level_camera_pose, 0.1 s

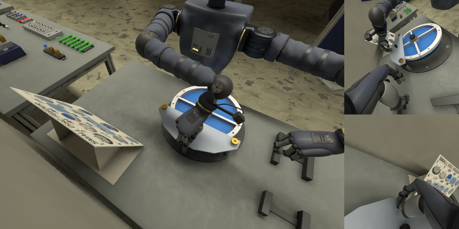R 67 509 266, 0 100 -2, -83 -1 -56, 0, tips 20 43 121, 22 54 123, 7 63 127, -10 43 55, -22 42 51. L 381 470 210, 0 100 1, 96 0 -26, 36, tips 15 -21 124, 24 -72 126, 6 -72 126, -10 -40 66, -21 -39 59. Base. Camera 641, 1 80 60, 100 -1 0
R517627316500600498417499444000t500500500i500500500m500500500r500500500l500500500 L595618302500600501596500474036t500500500i500500500m500500500r500500500l500500500 B500500500

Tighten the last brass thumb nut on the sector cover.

R516627319500600500416500446013t495487502i501513502m499502498r500498506l501498505 L595617303500600500596500474036
